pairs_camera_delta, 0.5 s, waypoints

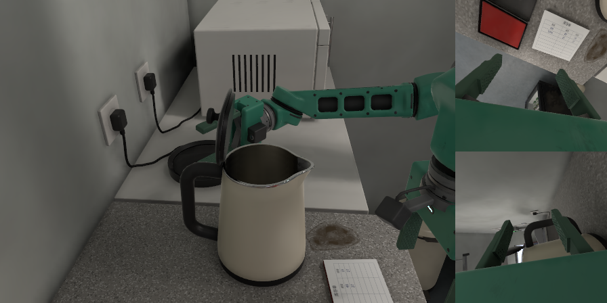R -47 -8 705, -74 39 -54, 0 81 59, 72. L 254 156 476, 5 85 53, -4 -53 85, 104. Base. Camera 521, -5 -85 -53

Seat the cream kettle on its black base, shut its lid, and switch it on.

R: position x=-1 y=+16 z=-5 rotation rx=+25.6 ry=-27.1 rz=+1.6 | L: position x=+0 y=+0 z=+0 rotation rx=+0.0 ry=+0.0 rz=-0.1 | base forward=+0 left=+0 turn_left=+0.0
